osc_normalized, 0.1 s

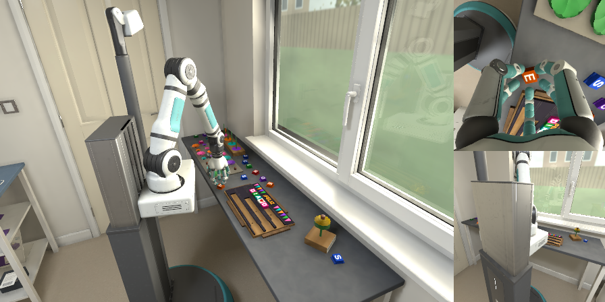R 284 289 42, 0 -1 -100, 93 -36 0, 38, tips 0 -27 147, 26 -8 147, 16 22 147, -16 22 146, -26 -8 146. Base. Camera 243 -909 776, 7 90 -42, 99 -10 -6

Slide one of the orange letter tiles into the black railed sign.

[0.000, 0.000, 0.000, 0.000, 0.000, 0.000, 0.51, 0.000, 0.000, 0.000, 0.000, 0.000, 0.000, 0.000, 0.000, 0.000, 0.000, 0.000, 0.000, 0.000, 0.000, 0.000, 0.000, 0.000, 0.000]
